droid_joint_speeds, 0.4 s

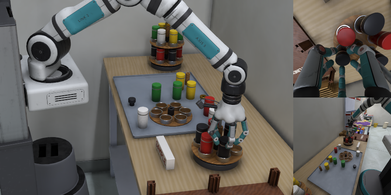R joints 35 46 84 2 50 -36, 570 -349 120, 1 2 -100, 100 -1 1, 50, tips 0 -33 147, 32 -10 147, 19 27 146, -19 26 147, -31 -10 146. Torso joints 719. Base. Camera -131 -1327 873, 34 82 -46, 93 -37 3

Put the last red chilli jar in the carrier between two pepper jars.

[0.00, -0.24, -0.03, -0.01, 0.27, 0.01, 0.67, 0.000, -0.002, -0.001, 0.000, 0.000, 0.000, 0.002, 0.003, 0.000, 0.000, 0.000, 0.000, 0.000, 0.000, 0.000, 0.000, 0.000, 0.000, 0.000]
